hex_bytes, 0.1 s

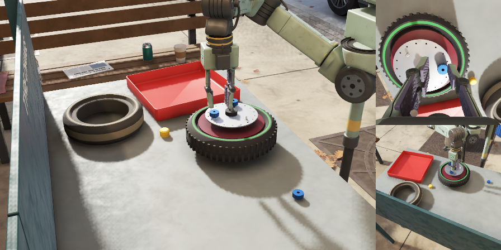R 62 506 1022, 0 100 0, -99 0 -16, 33. Camera 1547, -2 49 87, 100 4 0

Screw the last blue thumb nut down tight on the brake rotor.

8E17BC7FE800800592B98
